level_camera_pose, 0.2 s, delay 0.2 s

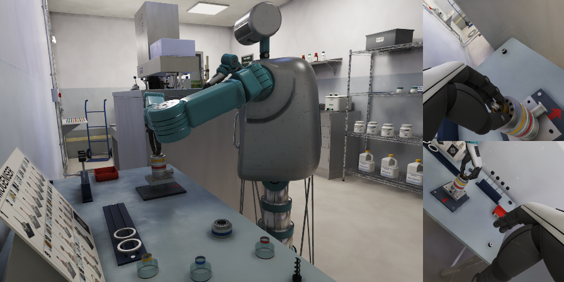R 11 45 1408, 0 100 0, -89 0 -45, 96, tips 15 -12 123, 21 106 124, 4 106 125. L -220 223 1077, 6 100 4, 44 1 -90, 14, tips 16 -31 124, 24 -61 126, 6 -60 125. Base. Camera 393, -1 18 98, 100 3 0
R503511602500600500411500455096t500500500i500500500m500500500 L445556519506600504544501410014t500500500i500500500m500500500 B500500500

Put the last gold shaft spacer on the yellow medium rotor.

L445556519506600504544501410019t500503500i500498500m500497500
